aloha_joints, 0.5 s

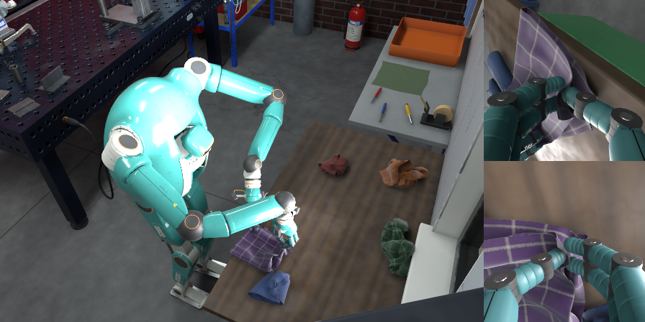R joints 67 32 -57 72 67 -87 60, 530 -111 818, 1 5 -100, 98 -21 0, 0, tips 0 -7 143, 12 8 145, -12 8 145. L joints 71 36 -89 108 -147 35 -141, 400 -89 813, 29 -65 -71, -21 68 -70, 0, tips 0 6 143, 12 -7 145, -12 -8 145. Torso joints 486. Base. Camera 806 -933 2078, -33 63 -70, 91 42 -4
[1.236, 0.633, -1.560, 1.876, -2.566, 0.603, -2.455, 0.00, 0.000, 0.006, 0.143, 0.012, -0.007, 0.145, -0.012, -0.008, 0.145, 1.173, 0.558, -0.991, 1.262, 1.176, -1.511, 1.055, 0.00, 0.000, -0.007, 0.143, 0.012, 0.008, 0.145, -0.012, 0.008, 0.145, 0.486, 0.000, 0.000, 0.000]

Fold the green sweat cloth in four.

[1.251, 0.630, -1.556, 1.883, -2.553, 0.613, -2.452, 0.16, 0.000, 0.020, 0.145, 0.012, -0.019, 0.146, -0.012, -0.019, 0.146, 1.183, 0.550, -0.988, 1.230, 1.178, -1.507, 1.034, 0.19, 0.000, -0.021, 0.145, 0.012, 0.020, 0.147, -0.012, 0.020, 0.147, 0.486, 0.000, 0.000, 0.000]
